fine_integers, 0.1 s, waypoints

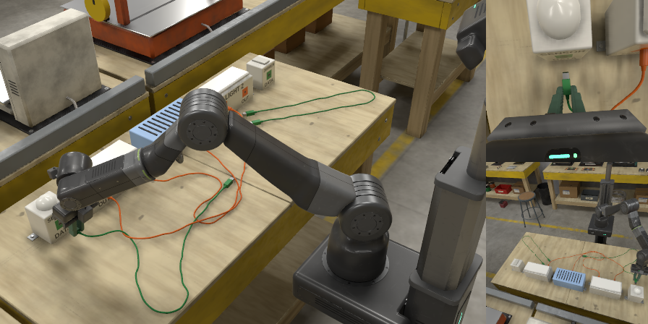R 689 355 926, 26 0 -97, 1 -100 0, 14. Base. Camera -352 974 1987, 49 -63 -61, -80 -60 -2
68854,35519,92586,31121,140,4098,1385,0,0,0

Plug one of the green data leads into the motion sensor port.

68801,35444,92697,31137,66,4002,44,16,2,-1
